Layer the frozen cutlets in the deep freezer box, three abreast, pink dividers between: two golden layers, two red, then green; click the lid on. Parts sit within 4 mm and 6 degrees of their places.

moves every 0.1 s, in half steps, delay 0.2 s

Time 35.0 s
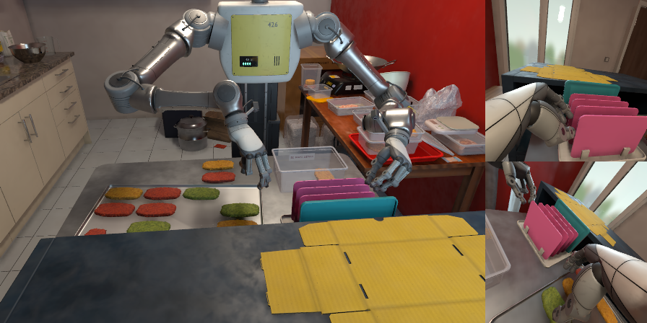C529 R506625451500600499549499413077t511505634i526598635m506598635r489543571e408579503 L586624443434568468473519594015t516465634i526434635m506434636r489457571e642609567

R471522438497538499500
R474524439498538501500
R477524445498536501500
R480524452498530501500
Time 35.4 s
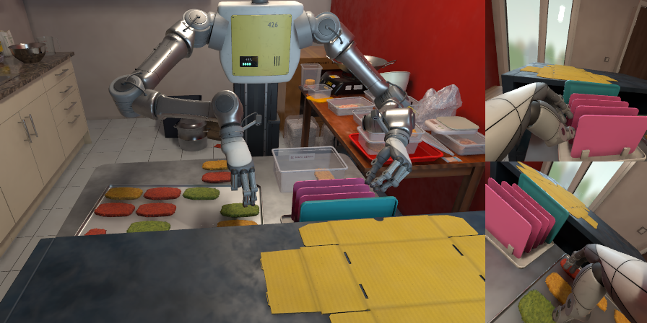C529 R499630438501600498522498403077t511505634i526598635m506598635r489543571e412582503 L586624443434568468473519594015t516465634i526434635m506434636r489457571e642610567

R485530467498520501500
R492532482498512501500
R496526495
R498514501
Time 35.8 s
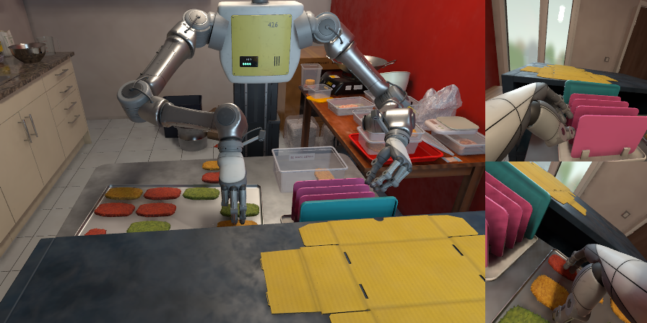C529 R496636429500600498503498400077t511505634i526598635m506598635r489543571e417586502 L586624443434568468473519594015t516465634i526434635m506434636r489457571e642610567

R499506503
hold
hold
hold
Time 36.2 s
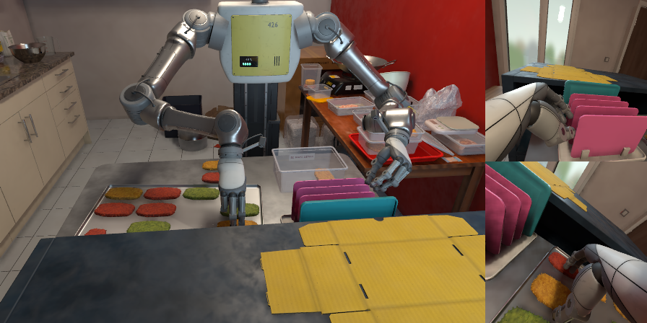C529 R496639428499600498502498400077t511505634i526598635m506598635r489543571e419588503 L586624443434568468473519594015t516465634i526434635m506434636r489457571e642610567

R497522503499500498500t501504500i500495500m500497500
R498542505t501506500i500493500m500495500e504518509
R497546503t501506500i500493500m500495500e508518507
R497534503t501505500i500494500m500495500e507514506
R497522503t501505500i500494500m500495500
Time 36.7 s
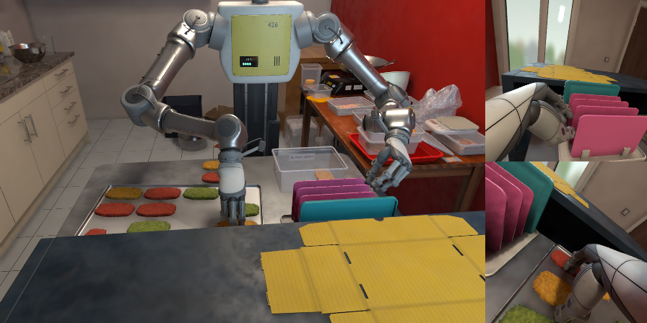C529 R496644429500600498502498400070t512508634i526593635m506595635r489543571e419591504 L586624443434568468473519594015t516465634i526434635m506434636r489457571e642610567

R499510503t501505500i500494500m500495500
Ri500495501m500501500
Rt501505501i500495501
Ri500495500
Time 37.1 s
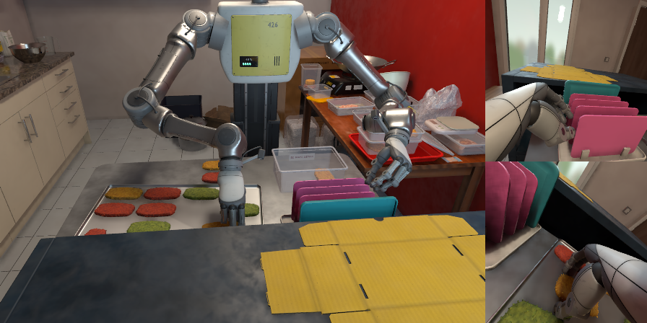C529 R495649429500600498502498400058t512513634i526585635m506589635r489543571e420592505 L586624443434568468473519594015t516465634i526434635m506434636r489457571e642610567

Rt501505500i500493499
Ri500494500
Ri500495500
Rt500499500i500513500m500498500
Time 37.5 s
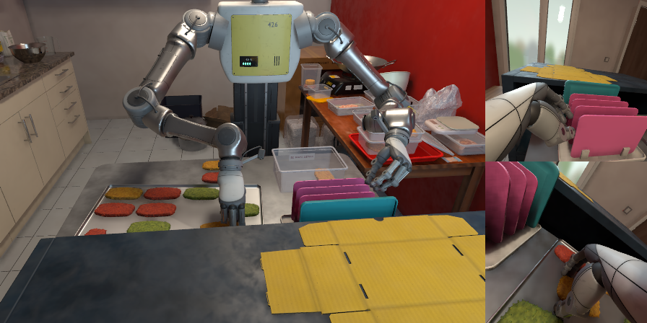C529 R495649429500600498502498400056t512513634i526580636m506591635r489543571e420592504 L586624443434568468473519594015t516465634i526434635m506434636r489457571e642610567

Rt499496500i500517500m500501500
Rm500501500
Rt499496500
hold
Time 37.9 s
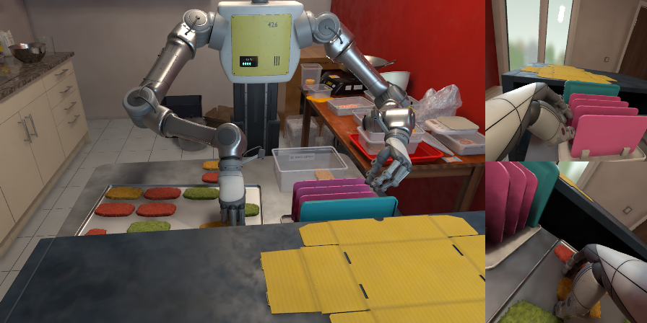C529 R495649429500600498502498400060t512512634i526587636m506591635r489543571e420592504 L586624443434568468473519594015t516465634i526434635m506434636r489457571e642610567

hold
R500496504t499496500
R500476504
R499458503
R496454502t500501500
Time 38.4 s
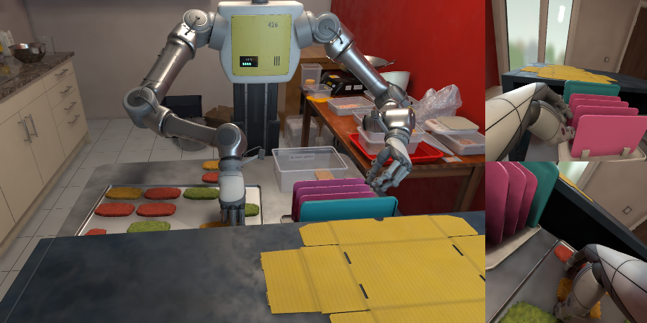C529 R495649428500600498502498400064t512511634i526592636m506592635r489543571e420592504 L586624443434568468473519594015t516465634i526434635m506434636r489457571e642610567

R496464502t500502500
R499476503
R499486503
hold
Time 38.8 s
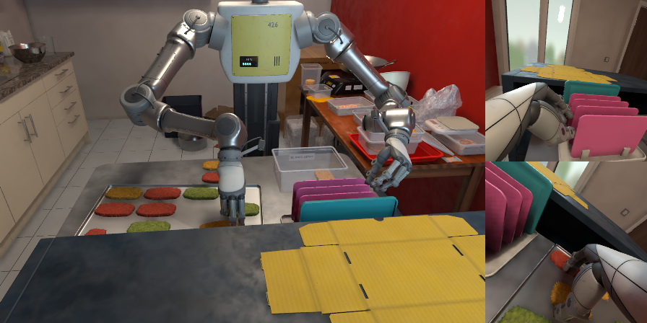C529 R495641429500600497502497400067t512509634i526592636m506592635r489543571e418589503 L586624443434568468473519594015t516465634i526434635m506434636r489457571e642610567

R498496501
hold
hold
R485498500500494500500t500497500i500503500m500504500
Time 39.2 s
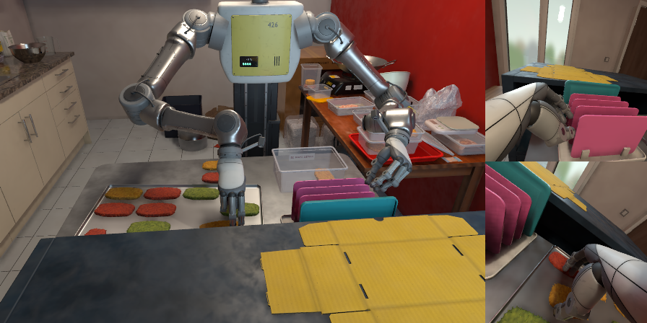C529 R495639429500600497502497400066t512509634i526592636m506592635r489543571e418589503 L586624443434568468473519594015t516465634i526434635m506434636r489457571e642610567

R469498499500488500500t499495500i500506500m500506500
R455498499500484500500e459480510
R453500499500484500500e459478510
R460498499500486500500
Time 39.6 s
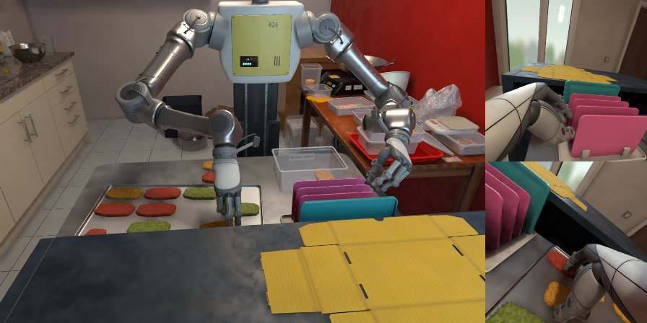C529 R492639428500600498508498400074t511506634i526596636m506596635r489543571e415588504 L586624443434568468473519594015t516465634i526434635m506434636r489457571e642610567

R471500500502490499500
R485498500501494497500
R492500502
R496498502500498500500
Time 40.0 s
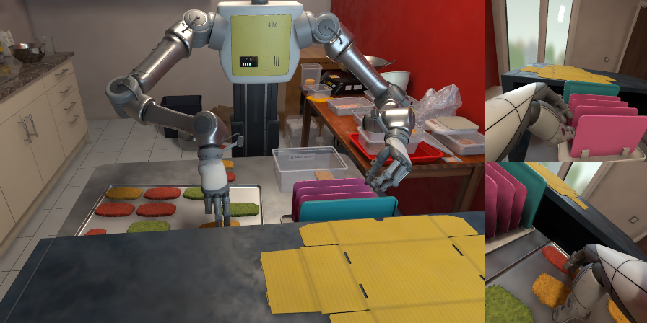C529 R484639428500600498517498401077t511505634i526597636m506598635r489543571e408584506 L586624443434568468473519594015t516465634i526434635m506434636r489457571e642610567

R496498502
hold
hold
R499516503t500501500i500499500m500498500
R499534503498498501500t501504500i500496500m500495500
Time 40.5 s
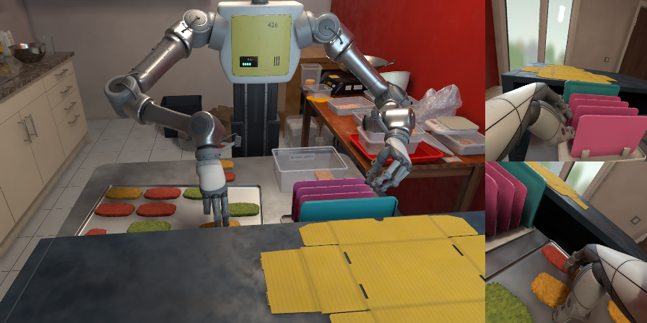C529 R484639428501600498518498402077t511505634i526597636m506598635r489543571e406583507 L586624443434568468473519594015t516465634i526434635m506434636r489457571e642610567

R499540503
R499532503t501504500i500496500m500495500
R499524503t501504500i500496500m500495500
R497516503t501504500i500496500m500495500
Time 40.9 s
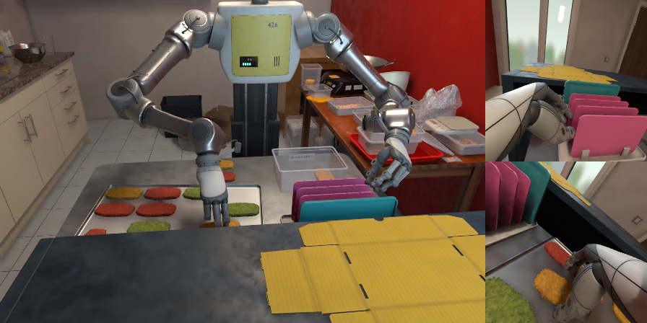C529 R484644428500600498519498402071t511507634i526595636m506594635r489543571e407587508 L586624443434568468473519594015t516465634i526434635m506434636r489457571e642610567

R499508503t501504500i500495500m500495500
R499504503t501504500i500495500m500495500
Rt501504500i500495500m500495500
Rt501505500i500495500m501500500
